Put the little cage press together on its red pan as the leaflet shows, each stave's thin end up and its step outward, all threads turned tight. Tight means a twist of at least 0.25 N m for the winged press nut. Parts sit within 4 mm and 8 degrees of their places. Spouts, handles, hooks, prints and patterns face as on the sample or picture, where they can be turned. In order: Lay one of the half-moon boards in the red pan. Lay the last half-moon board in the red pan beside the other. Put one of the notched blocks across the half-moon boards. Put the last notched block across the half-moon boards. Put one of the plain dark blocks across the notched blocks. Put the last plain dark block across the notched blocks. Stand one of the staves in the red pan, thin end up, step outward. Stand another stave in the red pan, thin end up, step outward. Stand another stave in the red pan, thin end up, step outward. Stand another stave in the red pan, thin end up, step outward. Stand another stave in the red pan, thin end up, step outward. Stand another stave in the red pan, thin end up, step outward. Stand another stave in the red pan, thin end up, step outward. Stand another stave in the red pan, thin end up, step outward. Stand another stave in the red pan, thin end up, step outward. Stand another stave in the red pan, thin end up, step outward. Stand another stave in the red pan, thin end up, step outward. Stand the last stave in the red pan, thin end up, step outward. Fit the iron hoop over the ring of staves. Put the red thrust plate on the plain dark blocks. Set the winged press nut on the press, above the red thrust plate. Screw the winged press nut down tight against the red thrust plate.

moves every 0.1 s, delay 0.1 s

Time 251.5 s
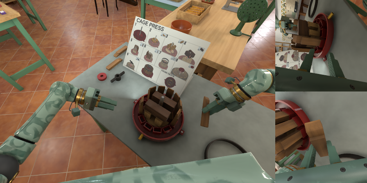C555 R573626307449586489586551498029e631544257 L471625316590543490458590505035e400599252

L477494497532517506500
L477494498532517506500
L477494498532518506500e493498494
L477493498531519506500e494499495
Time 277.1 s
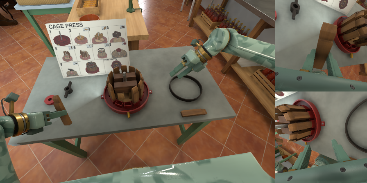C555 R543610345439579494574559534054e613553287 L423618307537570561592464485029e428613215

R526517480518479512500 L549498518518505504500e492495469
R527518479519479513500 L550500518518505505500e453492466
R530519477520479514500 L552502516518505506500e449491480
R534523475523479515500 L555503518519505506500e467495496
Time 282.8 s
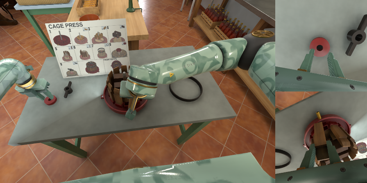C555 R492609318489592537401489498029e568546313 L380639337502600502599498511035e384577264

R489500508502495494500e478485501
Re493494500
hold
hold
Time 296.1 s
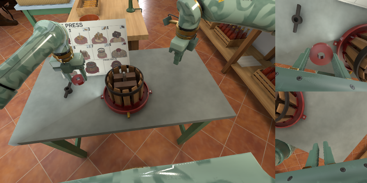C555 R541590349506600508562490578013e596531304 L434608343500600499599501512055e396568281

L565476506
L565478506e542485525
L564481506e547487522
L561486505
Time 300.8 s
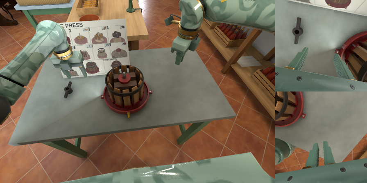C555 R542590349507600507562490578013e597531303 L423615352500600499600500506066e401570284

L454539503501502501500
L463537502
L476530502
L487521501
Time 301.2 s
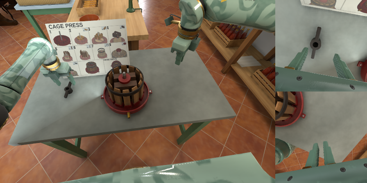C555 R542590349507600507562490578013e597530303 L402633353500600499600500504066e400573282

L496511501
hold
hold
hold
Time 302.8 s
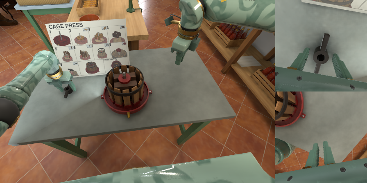C555 R542590349507600507562490578013e597530303 L400645354501600500600499504060e405573284

hold
hold
L500500499500500500460
L500500499500500500460
L500499499500500500460
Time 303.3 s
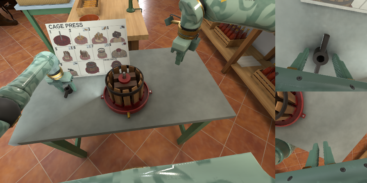C555 R542590349507600507562490578013e597530303 L400646354501600500600499504036e405574284

L500499500500500500490
L500499500500500500490
L500498500500500500490
L500493500
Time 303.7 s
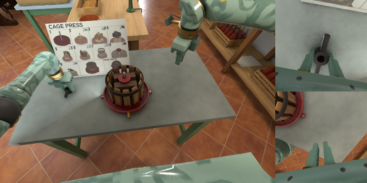C555 R542590349507600507562490578013e597530303 L400646354501600500600499504034e405573284

L501486499500499500500
L506478499500494500500
L514469498500487500500
L524463498500479500500
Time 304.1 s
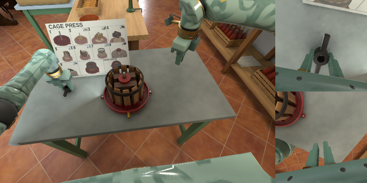C555 R542590349507600507562490578013e597530303 L401641354501600500600500507034e403574283

L536459497500472500500
L546458496500468500500
L553458496499467500500
L556461496499468499500
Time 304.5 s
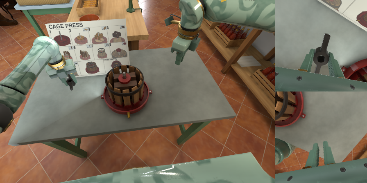C555 R542590349507600507562490578013e597530303 L414625353500600501591500542034e401574281

L558463496500468499500
L558466496500468499500
L560467496499468499500
L562468496499467499500
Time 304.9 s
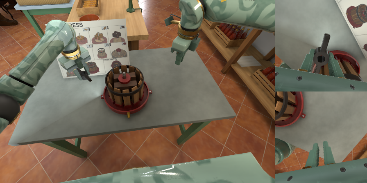C555 R542590349507600507562490578013e597530303 L437611351500600501563499578034e407570286

L563470495500466500500
L562474495500466500500
L561478495500465499500
L553486496500467499500
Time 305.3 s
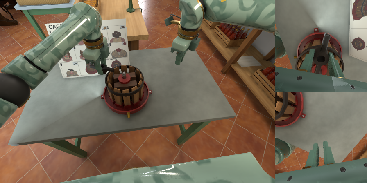C555 R542590349507600507562490578013e597530303 L466598348499600500513500599034e421558296

L544494496500471499500
L531501497500479499500
L517504498500487500500
L507504499500494500500
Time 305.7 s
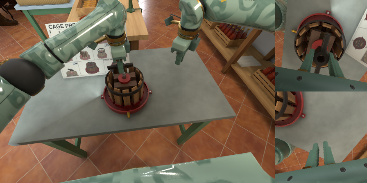C555 R542590349507600507562490578013e597530303 L481596347500600500479500598034e429555298

L502501500
hold
hold
hold
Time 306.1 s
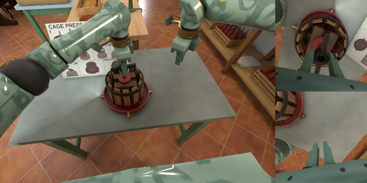C555 R542590349507600507562490578013e597530303 L483598347500600500474500596034e430555298

hold
hold
L499499499
hold
hold
L500499499
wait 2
L500502499
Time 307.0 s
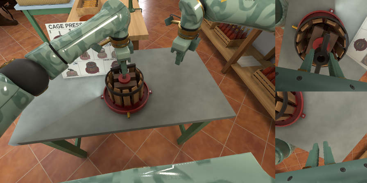C555 R542590349507600507562490578013e597530303 L483598347500600500474500597034e430555298

L499506499
L499510499499499499500
L499511499
L500509500500501500500
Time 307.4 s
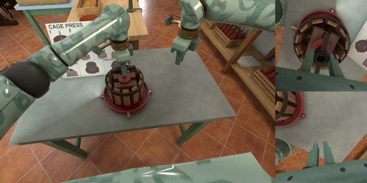C555 R542590349507600507562490578013e597530303 L482602347501600499473501596034e430557298

L500507500501505500500
L500504499500517500500
L500502499500531499500
L500502499500542499500
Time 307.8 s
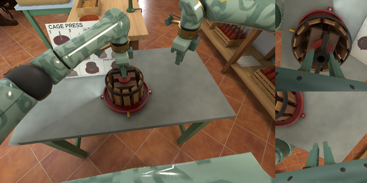C555 R542590349507600507562490578013e597531303 L482603347500600499495501600034e431559297

L500502499500548499500e505511497
L500502499500551499500
L500502499500552499500
L500502499500552499500
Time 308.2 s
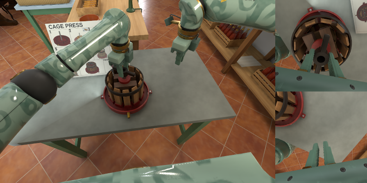C555 R542590349507600507562490578013e597531303 L483604347500600499554501584034e432562297

L500502499500550499500
L500502499500541499500
L499502499500530499500
L499501499500517499500
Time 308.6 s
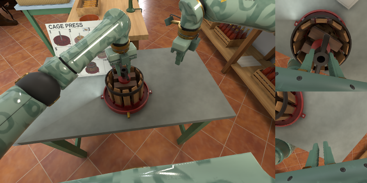C555 R542590349507600507562490578013e597531303 L483604347500600499595500532034e434564296

hold
hold
hold
L499502499499500499510
L499502499499500499509
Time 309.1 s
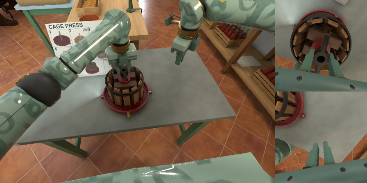C555 R542590349507600507562490578013e597531303 L483604347500600499596500527034e434564296

hold
hold
L500496499
L500491499
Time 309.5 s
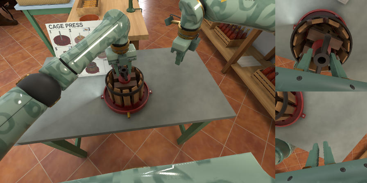C555 R542590349507600507562490578013e597530303 L483604347501600498596500527043e434564296

L500486499
L500484499
L500486499
hold
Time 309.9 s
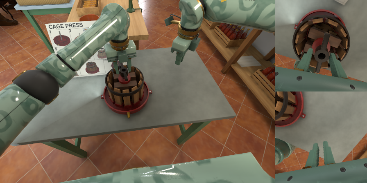C555 R542590349507600507562490578013e597530303 L482600347501600499596500527043e433561297

hold
L500499500
hold
L497498498501500500460
L491497495501500500460
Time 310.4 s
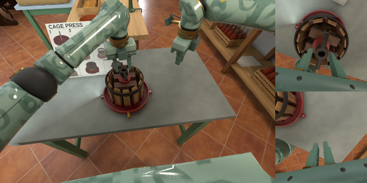C555 R542590349507600507562490578013e597530303 L483598347501600499596500527040e433560297

L484497492500500500475
L480499491
L480503493e482508495
L483507496
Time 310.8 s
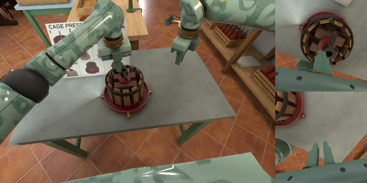C555 R542590349507600507562490578013e597530303 L477597345501600499596499527000e426561296

L489510503
L493511511
L499509519
L506504527
